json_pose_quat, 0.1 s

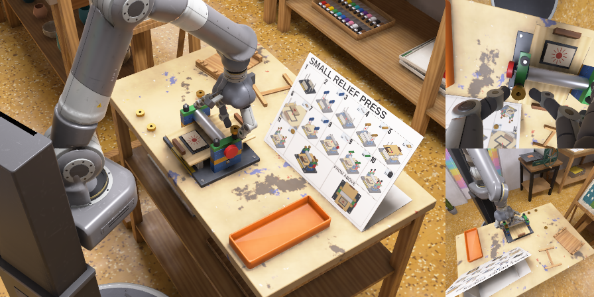R 492 -139 149, 0 0 -100, 24 97 0, 35, tips 0 -30 176, 30 124 157, 0 28 178, -30 123 159. Base. Camera -530 -834 1305, 57 41 -71, 58 -81 0
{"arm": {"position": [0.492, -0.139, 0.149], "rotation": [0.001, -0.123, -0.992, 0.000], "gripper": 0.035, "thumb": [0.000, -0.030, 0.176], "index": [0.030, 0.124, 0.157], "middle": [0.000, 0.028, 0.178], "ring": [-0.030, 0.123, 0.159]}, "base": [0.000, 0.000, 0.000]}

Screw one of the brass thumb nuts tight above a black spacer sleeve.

{"arm": {"position": [0.491, -0.140, 0.149], "rotation": [0.001, 0.091, -0.996, 0.000], "gripper": 0.024, "thumb": [0.000, -0.025, 0.176], "middle": [0.000, 0.023, 0.178], "ring": [-0.030, 0.125, 0.156]}}
